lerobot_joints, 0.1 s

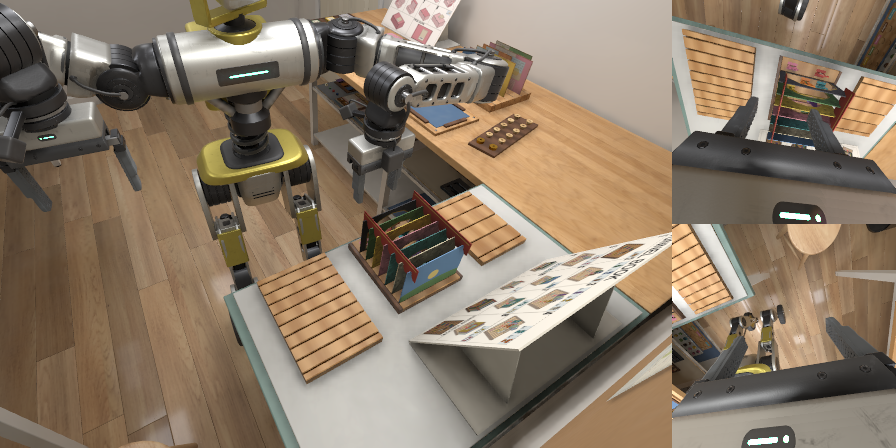R joints -6 119 29 126 -54 89 -135, 298 -286 340, 0 0 -100, 0 -100 0, 110. L joints 84 50 -72 126 95 -103 84, 341 171 232, 0 0 -100, -13 99 0, 69. Torso joints 436. Base. Camera 795 -110 700, -62 27 -73, 38 92 2
{"right_j1.pos": -5.7, "right_j2.pos": 119.0, "right_j3.pos": 29.1, "right_j4.pos": 126.1, "right_j5.pos": -53.9, "right_j6.pos": 89.2, "right_j7.pos": -135.1, "right_grip.pos": 100, "left_j1.pos": 83.6, "left_j2.pos": 50.0, "left_j3.pos": -71.6, "left_j4.pos": 126.2, "left_j5.pos": 94.7, "left_j6.pos": -103.5, "left_j7.pos": 83.6, "left_grip.pos": 63, "t1.pos": 436.2, "forward.pos": 0.0, "left.pos": 0.0, "turn_left.pos": 0.0}

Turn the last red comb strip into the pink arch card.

{"right_j1.pos": -5.7, "right_j2.pos": 119.0, "right_j3.pos": 29.1, "right_j4.pos": 126.1, "right_j5.pos": -54.0, "right_j6.pos": 89.2, "right_j7.pos": -135.1, "right_grip.pos": 100, "left_j1.pos": 83.5, "left_j2.pos": 50.2, "left_j3.pos": -71.5, "left_j4.pos": 127.2, "left_j5.pos": 95.2, "left_j6.pos": -103.5, "left_j7.pos": 84.4, "left_grip.pos": 63, "t1.pos": 436.2, "forward.pos": -0.2, "left.pos": 0.0, "turn_left.pos": 0.0}
